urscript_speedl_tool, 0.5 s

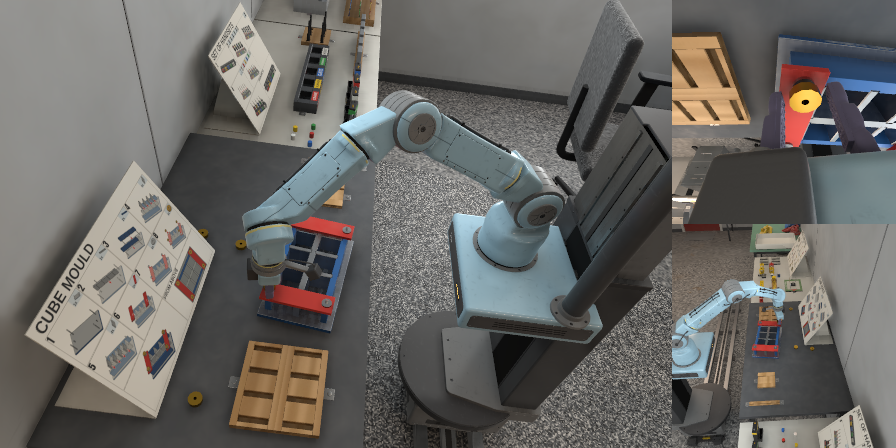R -61 832 602, 1 100 0, -12 0 99, 38. Base. Camera 928, 7 71 70, 100 -10 0

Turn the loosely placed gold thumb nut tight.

speedl(in_tool([-0.031, 0.020, 0.000, 0.01, 0.00, -2.08]), a=5)
rq_move(121)
set_base([0.000, 0.000, 0.000])
